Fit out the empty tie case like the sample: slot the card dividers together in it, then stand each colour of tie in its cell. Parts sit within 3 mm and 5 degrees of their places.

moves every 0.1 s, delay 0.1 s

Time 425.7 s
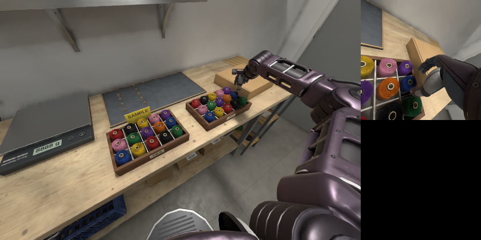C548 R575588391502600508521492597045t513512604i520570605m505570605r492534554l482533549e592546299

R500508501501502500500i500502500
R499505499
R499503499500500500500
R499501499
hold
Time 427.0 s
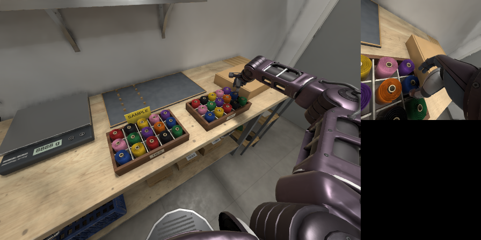C548 R575591392502600509524491597053t512506605i520572605m505572605r492534555l482533550e591547301

hold
R499507499
R500515499
R501518500
R500516500
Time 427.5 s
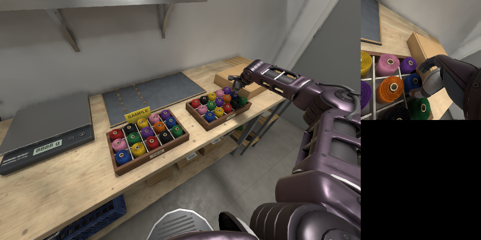C548 R576596392502600509524491597053t512506605i520572605m505572605r492534555l482533550e590549301

R499509499
hold
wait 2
R499499499t500505500i500495500m500495500
hold
Ri500495500m500495500
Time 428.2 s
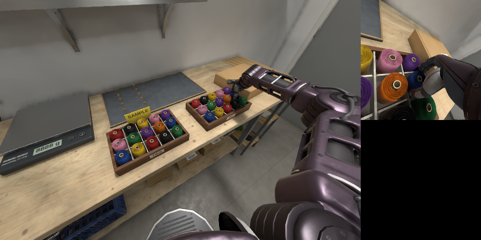C548 R576599392502600509524491597051t513507605i520571605m505571605r492534555l482533550e590550301

Rt500504500i500495500m500495500
Rt500499500i500495500m500495500
Rt500499500i500501500m500495500
Rt500504500i500499500m500499500
Rt501512499i500496500m500498499r500500498l500500499
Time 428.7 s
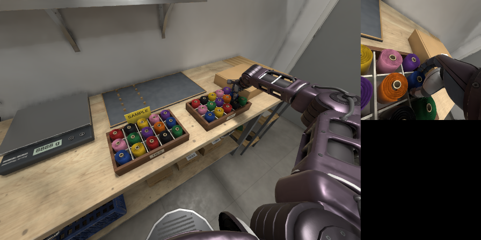C548 R576599392502600509524491597043t512509605i520565605m505564605r492534555l482533550e590550301

Rt501518497i499493499m500496498l501500498
Ri499493499m500494498r500500497
Rt501516497i499491498m500491498l501500498
Rt501515498i499490499r500500498l500500498
Rr500500498l500500498
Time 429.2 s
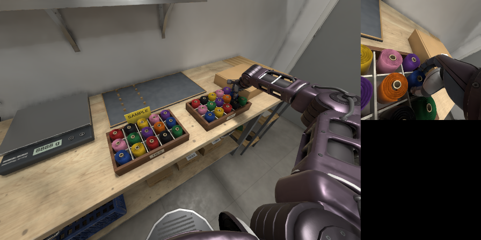C548 R576599392502600509524491597040t513512604i520565605m505564605r492533552l483533547e590550301

Rr500500498l500500498
hold
R500497498t501517497m500493498r500500498l500501498
hold
R500499498
R499501498r500501499l500501499
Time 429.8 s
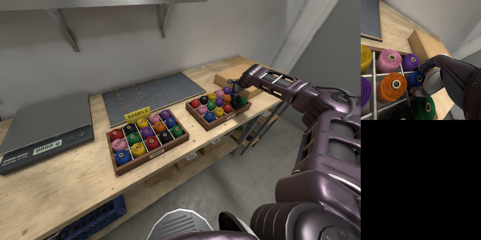C548 R576599392502600509524491597040t513512604i520564606m505564605r492533549l482534544e591550301

hold
hold
Rt501512499i500494499m500495499
R499499499499499500500t500504500i500498500m500498500
Rt500499500i500501500m500501500
R499496499t500497500i500503500m500503500
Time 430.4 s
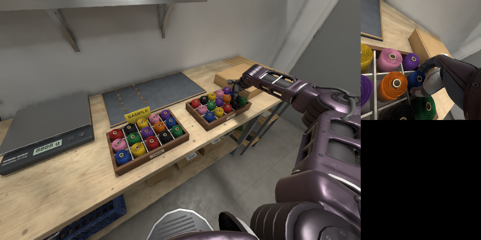C548 R576599392502600508523492597041t512511605i520565606m505564605r492534548l482535543e591550301

R499489499t500495500i500505500m500505500
R499481497501501500500t500494500i500507500m500507500r500500503l501498502e502490497
R496475488t500498500l501498503
R494473477i500502500r500501504l500499504
R491481466r500500504
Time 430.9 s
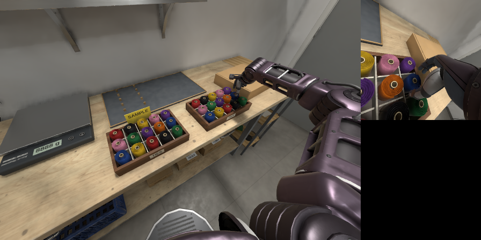C548 R575591388502600509524491597055t512505605i520573606m505572605r492534551l482533546e592547299

R489493460499500500500r500499504l500499502
R491501465l500500501
R493505475l500500501
R496507487l500500502
R498508496
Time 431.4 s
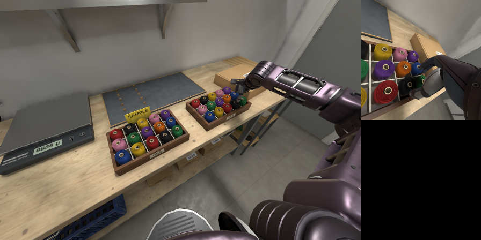C548 R571589373502600508524491597054t512506605i520572606m505572605r492533555l482533549e601548289

R499507499
R499504500
hold
hold
hold
R499507499
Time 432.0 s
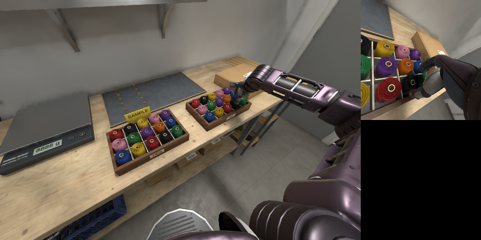C548 R571592372502600508524492597054t512506605i520572606m505572605r492533555l482532550e601549288

R498515499501500499500
R499518499
R499515500
R499509499
R499503499
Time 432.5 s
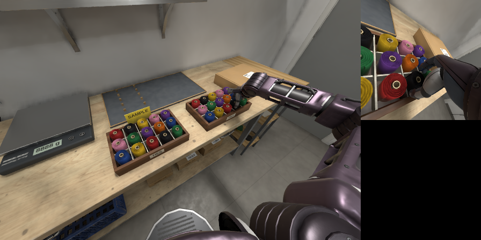C548 R571598372503600509524491597054t512506605i520572606m505572605r492533555l482532550e601550289

hold
hold
Rt500505500i500497500m500495500
hold
Ri500496500m500495500
Rt500504500i500496500m500495500
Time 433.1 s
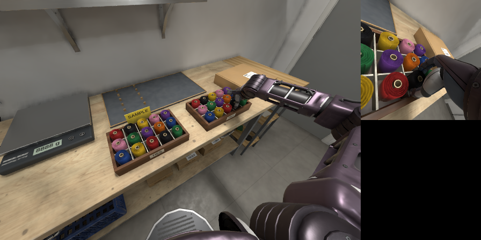C548 R571599372503600509524491597048t512509605i520570606m505569605r492533555l482532550e601550289

Rt500504500i500496500m500495500
Rt500499500i500495500m501500500
Ri500494500
Rt500502499i500498499m500498499
Rt501510499i500497499m500495499r500501499l500501499
Rt501517498i499495499m500492498r500500498l501500498
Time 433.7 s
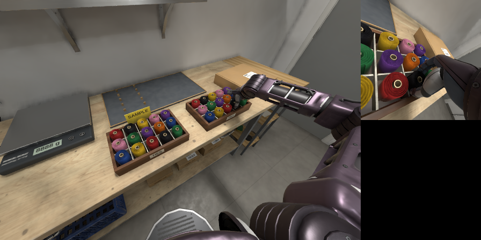C548 R571599372503600509524491597043t512509604i520564606m506566605r492533555l482532550e601550289

Rt501517498i499493499r500500497l501500498
Ri499492499m499492498l501500498
Rr500500498l501500498
Rr500500498l500500498
Rr500500498l500500498
R500498499
R501497498500500501500r500500498l500500498
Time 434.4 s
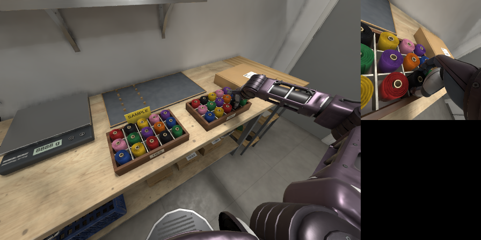C548 R571599372503600509524491597040t512512604i520564605m505565605r492533550l483533546e601550289

R501498498
R500501498
Rr499501499l500501499
hold
hold
Rt501508499i500496499m500496499
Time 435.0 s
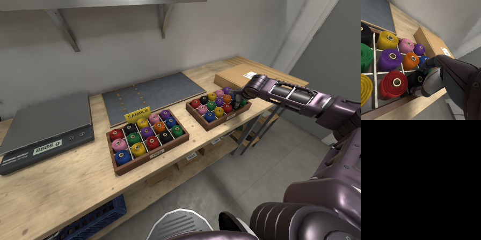C548 R571599372502600509524491597040t512512604i520564605m505565605r491534548l482534543e601551288

R499499500500499500500t501500500i500499500m500499500r501499500l500499500
Rt500498500i500502500m500502500
R499497499t500496500i500504500m500505500
R499491499t500491500i500512500m500511500r500500501l500500501
R499484499500501500500t500484500i500516500m500518500r499500503l500500503
R500475499t500488500m500514500r499500506l500501504
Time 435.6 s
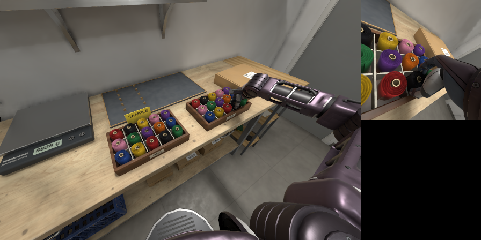C548 R571598372502600508523491597052t513506605i520570605m505571605r492533548l482533544e602550288

R500468498500499500500i500508500r499501504l501500504
R503465491500496500500r500501503
R507464484500493500500r500500502l500499502
R511467477500490500500
R513471472500488500500r500500501l500500501
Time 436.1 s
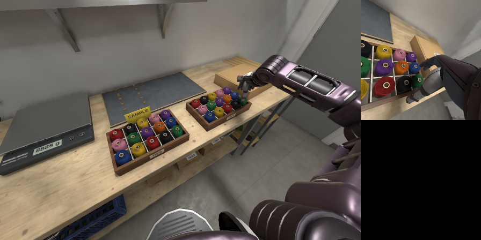C548 R573581368501600508518491598078t513494605i520585606m505584605r492534554l482533549e604548284

R513475472500487499500
R512478475500488499500
R509483480500491500500
R506489486499494500500
R502495493499497500500
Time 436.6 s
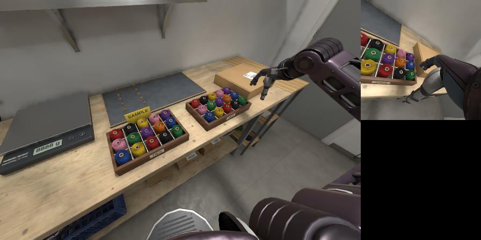C548 R580569355500600509497491600078t513494605i520584606m505584605r492534555l482533550e609551272

R500498498
hold
R499500500500500500500
hold
hold
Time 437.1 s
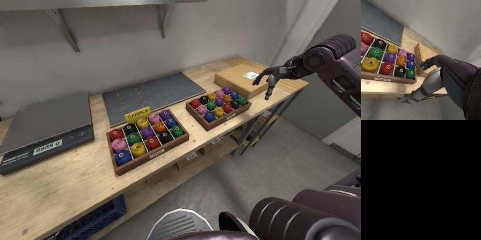C548 R581567353499600509494491599078t513494605i520584606m505584605r492534555l482533550e610551271

hold
hold
hold
hold
hold
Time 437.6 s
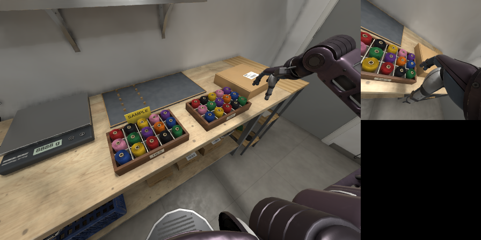C548 R581567353499600509494491599078t513494605i520584606m505584605r492534555l482533550e610551271

done
